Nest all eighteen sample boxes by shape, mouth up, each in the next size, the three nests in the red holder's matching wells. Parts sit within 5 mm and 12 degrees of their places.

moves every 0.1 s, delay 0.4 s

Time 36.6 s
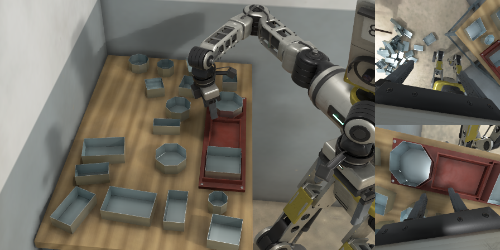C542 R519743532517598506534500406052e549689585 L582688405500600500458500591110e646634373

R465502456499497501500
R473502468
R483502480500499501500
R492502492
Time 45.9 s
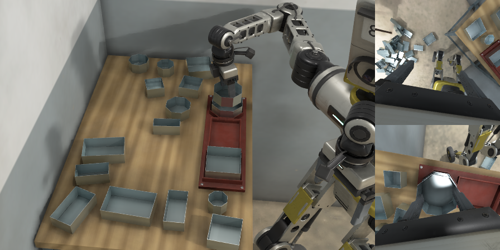C542 R538738557517599505529500404070e587692597 L582688405500600500458500591110e646635373

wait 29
R500504500
R500510499e502494501
R501517500e501490500
R501523500
R500522500
R500518500
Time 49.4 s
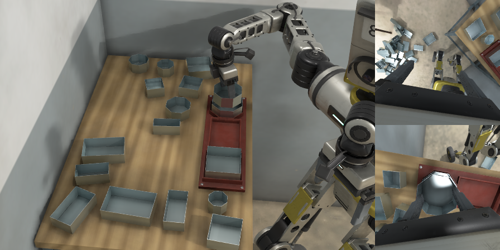C542 R538740557517598504529499404070e587691597 L582688405500600500458500591110e646634373

R500512500
R500506500
hold
hold
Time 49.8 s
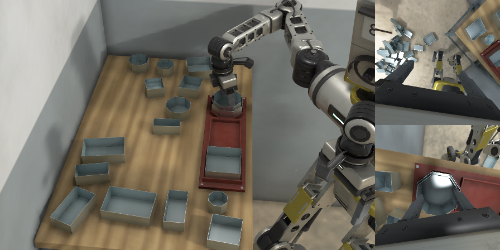C542 R538750557517598505529500404070e586688597 L582688405500600500458500591110e646634373

hold
R500501500501500500490
R500501500501500500490
R500501500500500500490
R500500500500500500492
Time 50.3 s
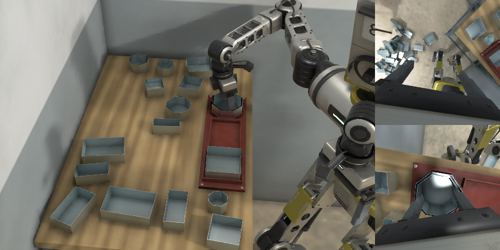C542 R538751557517599504529499404070e587688597 L582688405500600500458500591110e646634373

hold
hold
R500493500
R500481500
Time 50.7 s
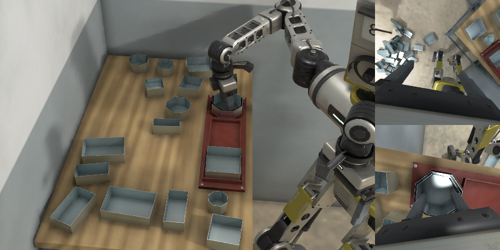C542 R538751557516599505529500404052e586688597 L582688405500600500458500591110e646634373

R496477500500500500490
R489483499
R476492499
R461498499500501500500
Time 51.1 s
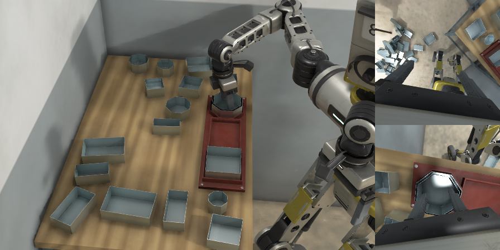C542 R538747557516599505529500404052e587688597 L582688405500600500458500591110e646634373

R451500499500502500500
R446500498500502500500
R445501498
R447503498500501500500
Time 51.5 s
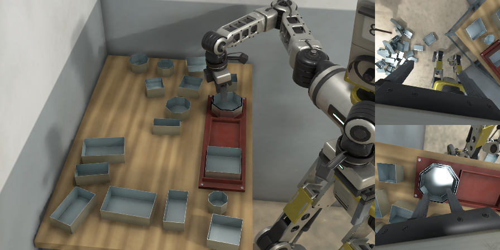C542 R528743556517599505529500404042e578688596 L582688405500600500458500591110e646634373

R456504499
R470504499501501501500
R484503500
R493501500
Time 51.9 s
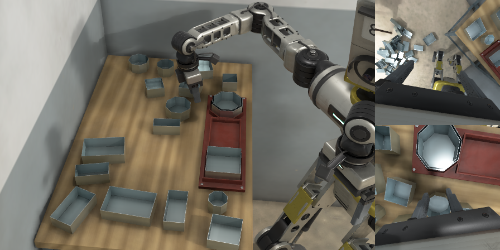C542 R505743555518598504526499404042e558689590 L582688405500600500458500591110e646634373

hold
hold
hold
R501507501
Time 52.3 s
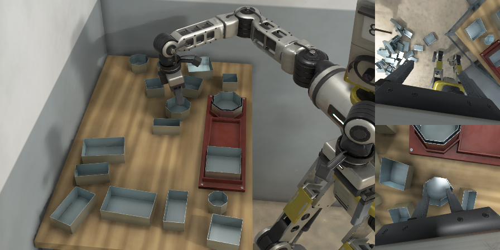C542 R497744555517598505526500403042e551690586 L582688405500600500458500591110e646634373

R501515501499501500500
R501520501
R500520500
R500516500
R500511500500500501528
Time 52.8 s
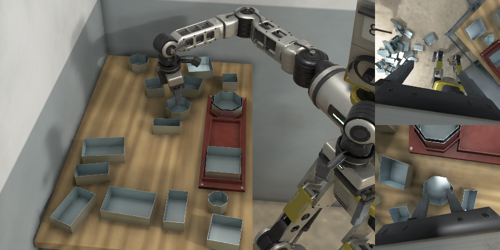C542 R497746555517598505525500403042e552690586 L582688405500600500458500591110e646634373

hold
hold
hold
hold
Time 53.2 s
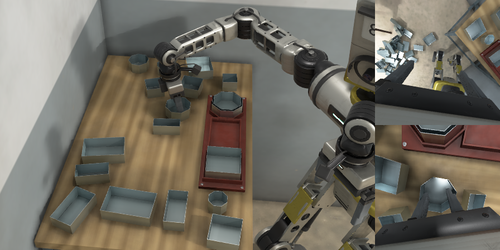C542 R497754555517598504525499403042e551691586 L582688405500600500458500591110e646634373

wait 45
R500499500
R500493500
R500484500
R502473500
R506467500
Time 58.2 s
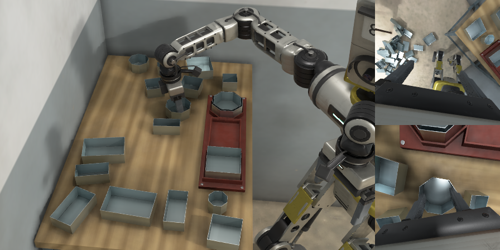C542 R497755555516599504525500403059e551691586 L582688405500600500458500591110e646634373

R519470501
R534477501500499499500
R550487502500498499500e537500518
R561496502500498500500e549503518 Le500502501
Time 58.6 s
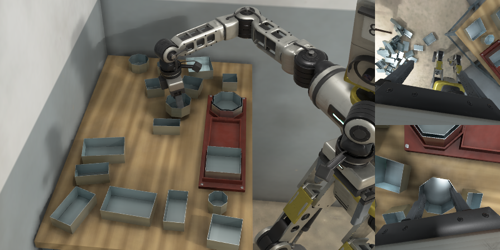C542 R497746555516599504525500403059e553690587 L582688405500600500458500591110e646634373

R565500501500498500500e553503517
R560500501e551501511
R545501501500499499500e539500506
R528501500e525498502
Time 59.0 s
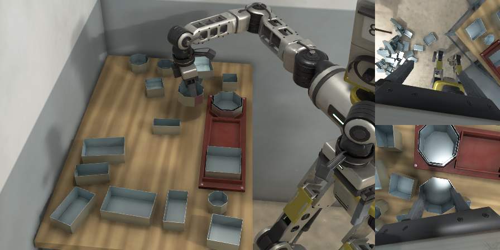C542 R514738556516599504526500404059e569689594 L582688405500600500458500591110e646635373

R513501500
hold
R501500500
hold
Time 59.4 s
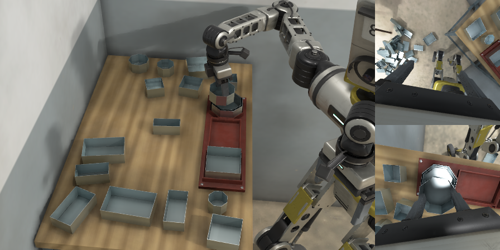C542 R536738557515599505528500404059e586689597 L582688405500600500458500591110e646634373

hold
hold
hold
hold
hold
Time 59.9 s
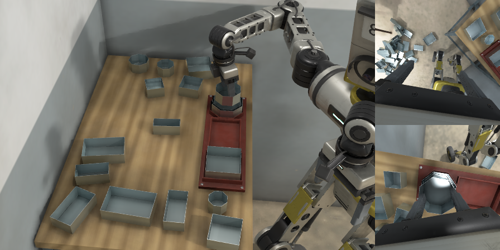C542 R538738557516599505528500404059e587689597 L582688405500600500458500591110e646634373

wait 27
R500504500500499500500
R500510500500499499500
R500517500
R499522500
R500522500
R500518500
R500512500
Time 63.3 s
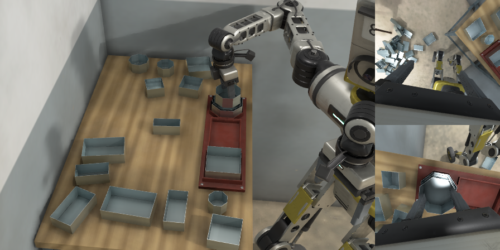C542 R538742557517598505529500404059e587688597 L582688405500600500458500591110e646634373

R500506500500500500490
R499502500500500501490
R499501500500500500492
R500500500500500500500
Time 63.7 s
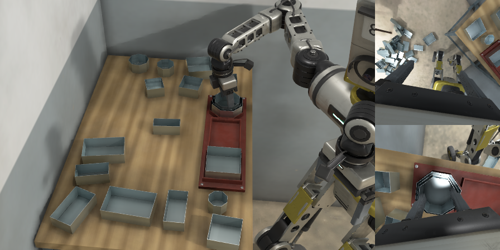C542 R538750557517598505529500404059e586688597 L582688405500600500458500591110e646634373

hold
hold
R500498500
R500487500
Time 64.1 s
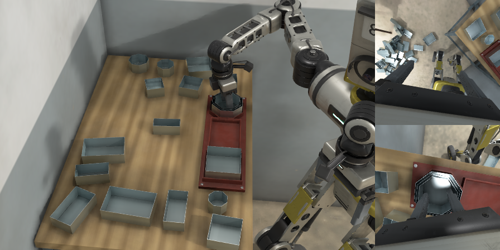C542 R538751557517598505529500404041e586687597 L582688405500600500458500591110e646634373

R499476501500500500490
R494477505500502501500e503503501
R486486512499505503500e502505500
R472494523498510506500e501504500
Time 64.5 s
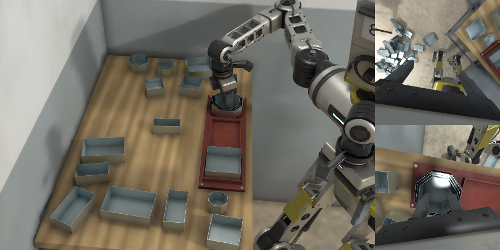C542 R538749557517598505529500404041e586687597 L582688405500600500458500591110e646634373

R460498532498513509500e498502500
R453500538499515511500e494502501
R450500540500517512500e490501500
R448500541500517513500e486501499
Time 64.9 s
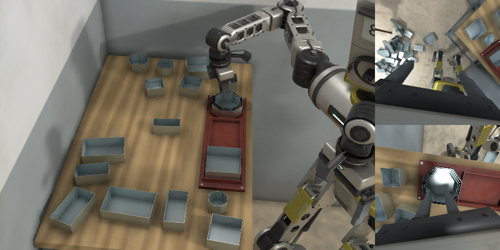C542 R532742562512599502522499402031e587689597 L582688405500600500458500591110e646634373

R448501541501517513500e482501499
R448501541502517512500e479501498
R448500541503518512500e476500497
R448500541504518513500e473500495
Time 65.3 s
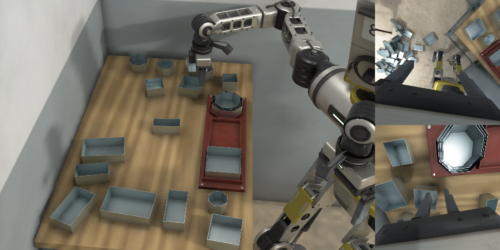C542 R511741578496600499498499400031e583689597 L582688405500600500458500591110e646634373

R449501541504517513500e470500492
R449501542505517512500
R449501541506517511500
R450502539507517511500
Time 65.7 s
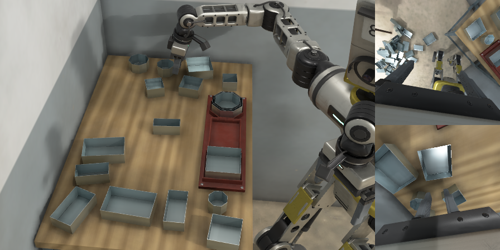C542 R488741596479598506472500404031e572690595 L582688405500600500458500591110e646634373

R454504535506515510500
R466505527505511507500
R478505517504507505500
R489503508503504503500
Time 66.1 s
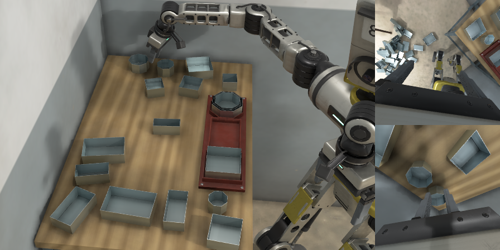C542 R467742613467592519449500414031e556690589 L582688405500600500458500591110e646635373

hold
hold
hold
hold
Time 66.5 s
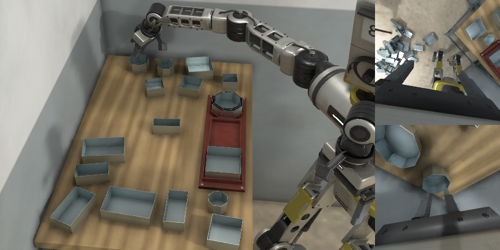C542 R457744621463589528439499420031e545691582 L582688405500600500458500591110e646635373

hold
R500507501
R500514501
R499519500
R499520500e497501497
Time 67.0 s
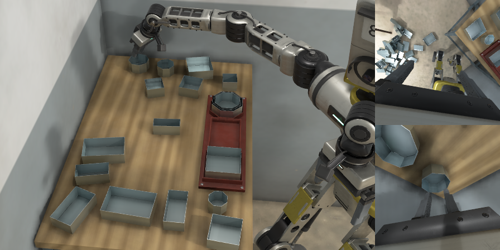C542 R457744621463588528439500421031e545691582 L582688405500600500458500591110e646634373

R500515500
R500509500500500500528
R500505500
R500502500
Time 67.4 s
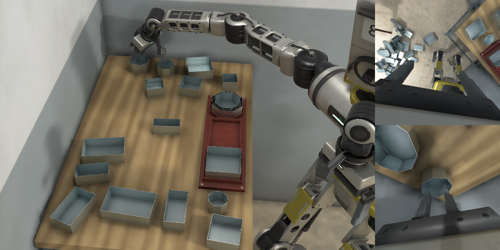C542 R456750621463588528439500421031e544693581 L582688405500600500458500591110e646634373

R500501500500500500500
hold
hold
hold
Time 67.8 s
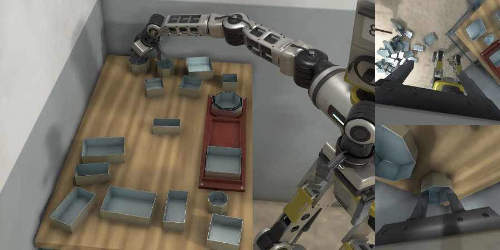C542 R456753622463588529439500421047e543693580 L582688405500600500458500591110e646634373

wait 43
R500500500
R500493500
R501485499
R502474498500499500500
R505467494500496500500
R514468483500489500500
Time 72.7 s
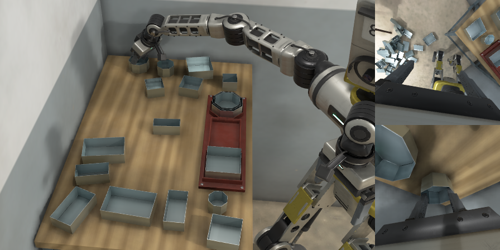C542 R456753622463588529439500421048e544693581 L582688405500600500458500591110e646634373

R523475472500481500500
R532486462500474500500
R536495454500470500500
R539500450499468500500
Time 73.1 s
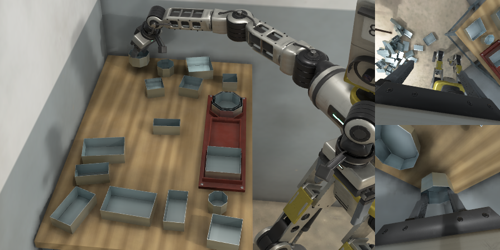C542 R458742619462588527443500418048e551690586 L582688405500600500458500591110e646634373

R540501450499467500500e543505510
R540501450499467499500e538506507
R539501450499467499500e532505504
R539501450499467499500e528505502
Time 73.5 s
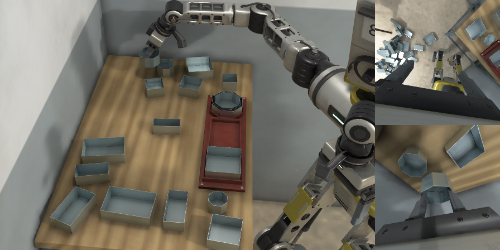C542 R472736602454588511478501402048e572690595 L582688405500600500458500591110e646634373

R539501450499467500500e526504501
R539501450499467500500e522505500
R540501450500467499500e518504500
R539501450500467499500e511504499
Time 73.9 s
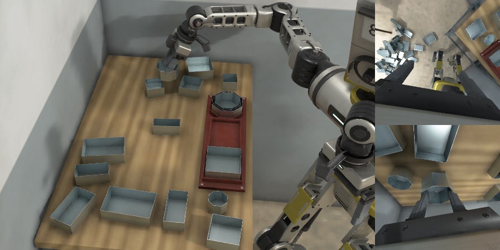C542 R489736581454588488526501403048e587692597 L582688405500600500458500591110e646634373

R539501451499468499500e507503499
R537501452499469499500e503500500
R535502456499471499500e499502500
R526501467499478499500
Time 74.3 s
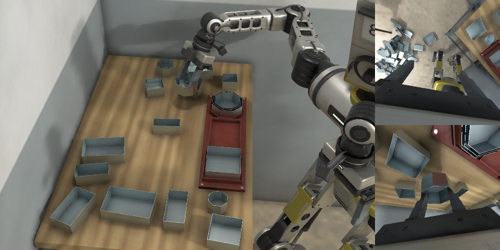C542 R506737560465588469568501427048e595694597 L582688405500600500458500591110e646634373

R517501480499486499500
R508501490
hold
hold
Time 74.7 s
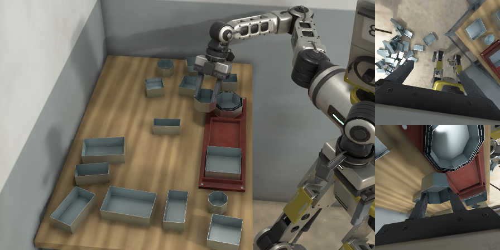C542 R521737542482588457592501462048e596695597 L582688405500600500458500591110e646634373

hold
R500500500500499500500
hold
B499500498
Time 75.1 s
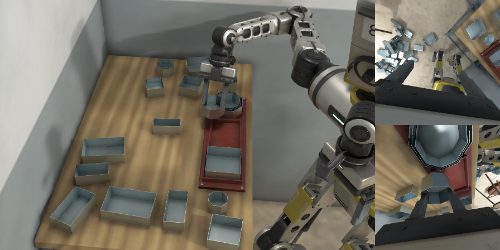C542 R524737538486588456595500469049e595695597 L582688405500600500458500591110e646634373

B499500495
B500500492
B500500490
B500500488
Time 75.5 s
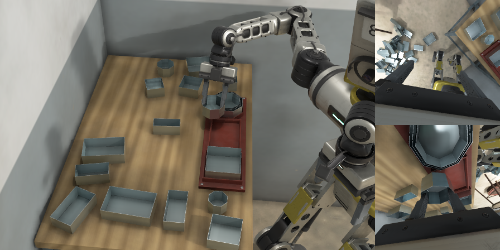C542 R524737538486588455595500470049e595695597 L582688405500600500458500591110e646634373

B500500487
B500500485
B500500484
B500500483
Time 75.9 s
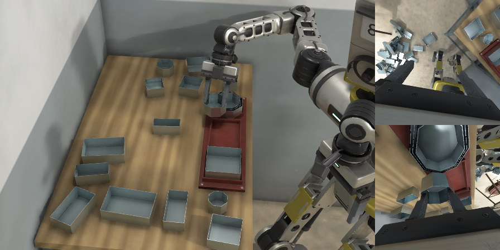C542 R526737541485588456595500467049e599695598 L580688406500600500461500592110e643634372

B500500483
B500500483
B500500484
B500500485
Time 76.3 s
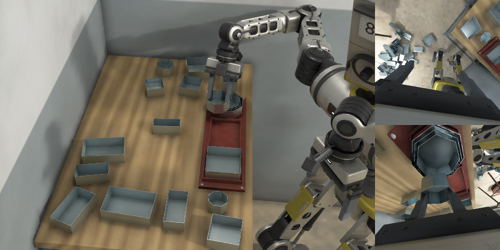C542 R529737546483588457593500463049e605695599 L576688408500600500465500594110e638634372

B500500487
B500500488
B500500490
B500500492
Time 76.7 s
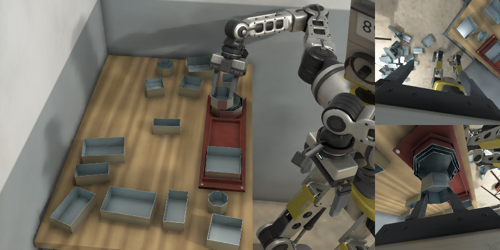C542 R533737550481588457591500458049e611695600 L573688411500600500470500595110e633634371

B500500495
hold
B500500498
B500500495
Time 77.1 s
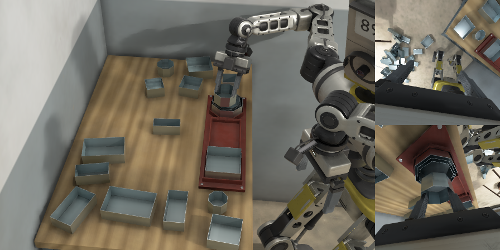C542 R535737553479588458590500456049e614695601 L571688413500600500473500596110e630634371

B500500495
hold
hold
hold
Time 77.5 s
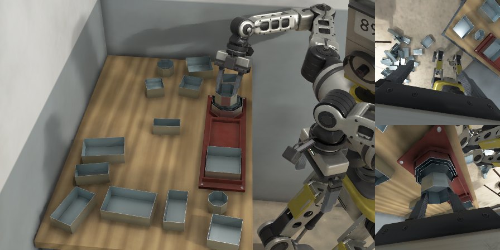C542 R536737554479588458589500455049e616695601 L570688413500600500474500596110e629634371

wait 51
R502504501500501500500
R504510502
R503516502500501500500
R501520501
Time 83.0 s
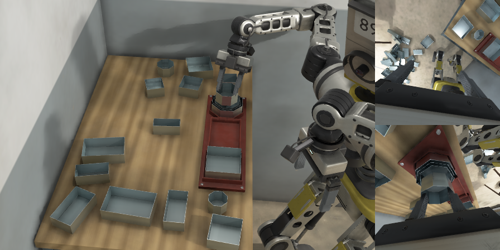C542 R536737554479588458589500454049e616695601 L570688413500600500474500597110e628634371

R500520501
R500517500
R500511500
R500506500500500500490
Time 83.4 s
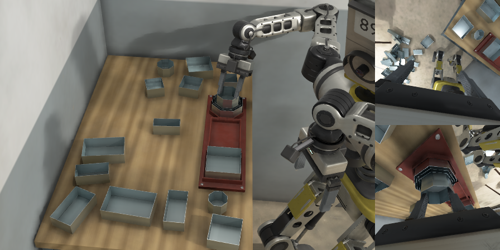C542 R537744555478588459588500453049e618694600 L570688413500600500474500597110e628634371

R500502500500500500490
R500501500500500500490
R500500500500500500492
hold
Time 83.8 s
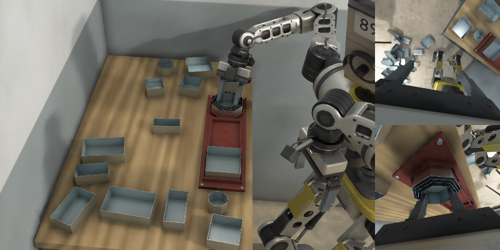C542 R537749555478588459588500453041e618694600 L570688413500600500474500597110e628634371

hold
hold
hold
R500498500
R500487500e501505499
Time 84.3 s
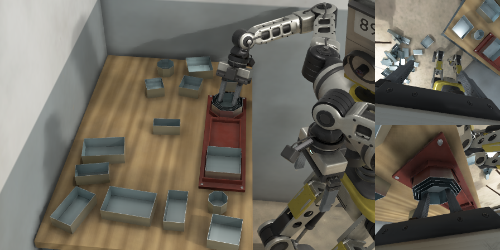C542 R537749555478588459588500453032e617694600 L570688413500600500474500597110e628634371

R499477501
R497480508501498499500
R494490518504494498523
R487496534507490497500
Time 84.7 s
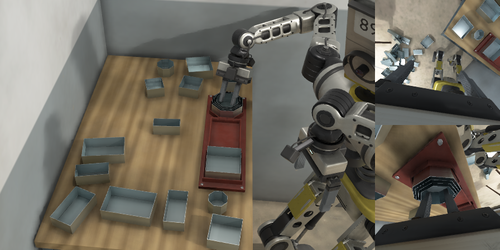C542 R537747555478588459588500453031e618694600 L570688413500600500474500597110e628634371

R482499548511486496500e472494506
R479500557513483495500e466496505
R478500561514482496500e463497503
R477500563515481497500
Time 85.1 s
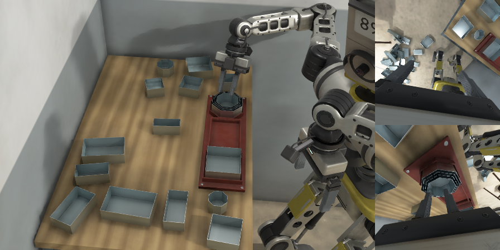C542 R534741563483591462592500460031e613693601 L570688413500600500474500597110e628634371

R477502563516481498500
R478505561515483499500
R480507556514484500500
R485509542511488501500
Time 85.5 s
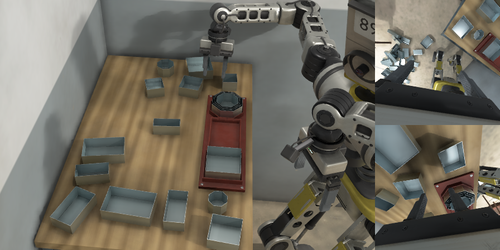C542 R525741588497598478599500486054e599691603 L570688413500600500474500597110e628634371

R491509526508492501500
R496506513
R498502505502499500500
hold
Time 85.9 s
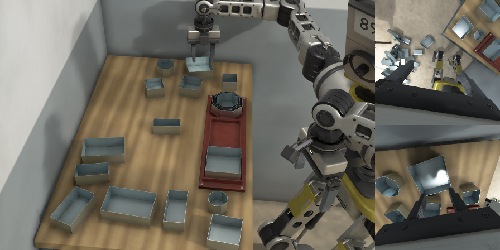C542 R516743611500600496600500508054e588689602 L570688413500600500474500597110e628634371

R500500500
hold
hold
R500507500
